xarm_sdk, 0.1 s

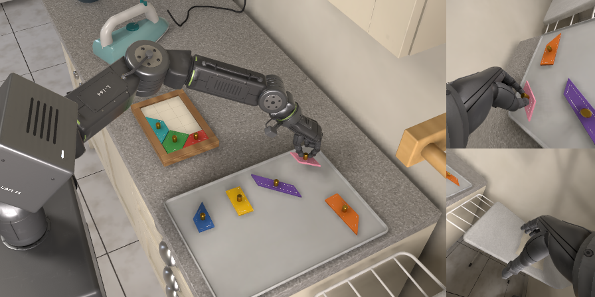R 461 -334 1184, 0 0 -100, 100 0 0, 81, tips 13 -10 103, 18 89 104, 3 90 105, -11 90 102, -24 88 86. L 675 241 975, 1 0 -100, -86 50 -1, 1, tips 13 -30 105, 13 -51 105, 6 -37 58, -8 -34 51, -18 -33 46. Base. Camera 159 -494 1937, 25 63 -73, 93 -37 0
right.set_servo_cartesian([460.9, -334.1, 1184.4, -179.8, -0.1, 90.0])
right.set_gripper_position(850)
right.move_thumb(12.6, -10.4, 103.3)
right.move_index(17.7, 89.0, 104.3)
right.move_middle(3.3, 89.6, 105.3)
right.move_ring(-10.5, 89.9, 102.2)
right.move_little(-23.7, 87.8, 85.8)
left.set_servo_cartesian([674.6, 240.7, 974.7, -179.6, 0.3, -120.1])
left.set_gripper_position(14)
left.move_thumb(12.6, -30.0, 104.6)
left.move_index(13.1, -51.1, 105.0)
left.move_middle(5.8, -36.9, 57.7)
left.move_ring(-8.2, -33.9, 51.3)
left.move_little(-17.6, -33.4, 46.4)
base.move(0.0, 0.0, 0.0)

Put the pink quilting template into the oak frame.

right.set_servo_cartesian([460.4, -333.8, 1184.5, -179.9, 0.0, 90.0])
left.set_servo_cartesian([629.4, 283.4, 996.1, -179.8, 0.1, -120.6])
left.set_gripper_position(1)
left.move_thumb(13.6, -36.5, 102.7)
left.move_index(13.8, -45.9, 103.7)
left.move_middle(5.7, -36.8, 56.3)
left.move_ring(-8.3, -34.0, 50.9)
left.move_little(-17.2, -33.4, 46.0)
base.move(0.0, -0.1, 0.0)
